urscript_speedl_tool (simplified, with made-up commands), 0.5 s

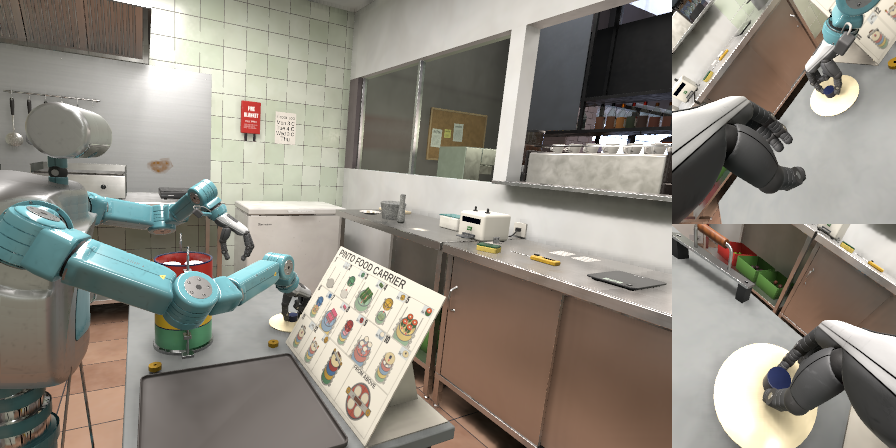R -100 471 1129, -17 97 19, 75 0 66, 15, tips 16 25 124, 16 66 125, 7 44 64. L -300 322 1219, 0 100 0, -99 0 -17, 34, tips 15 -22 124, 21 -71 125, 4 -71 125. Base. Camera 1279, 1 16 99, 100 -6 0

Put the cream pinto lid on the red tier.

right: speedl(in_tool([0.056, -0.063, -0.155, 0.03, 0.01, -0.11]), a=5)
right: rq_move(254)
right: set_thumb([0.000, 0.000, 0.000])
right: set_index([0.000, 0.000, 0.000])
right: set_middle([0.000, 0.002, -0.003])
left: speedl(in_tool([-0.098, -0.140, 0.017, 0.04, 0.00, -0.34]), a=5)
left: rq_move(164)
left: set_thumb([0.000, 0.000, 0.000])
left: set_index([0.000, 0.000, 0.000])
left: set_middle([0.000, 0.000, 0.000])
set_base([0.000, 0.000, 0.000])
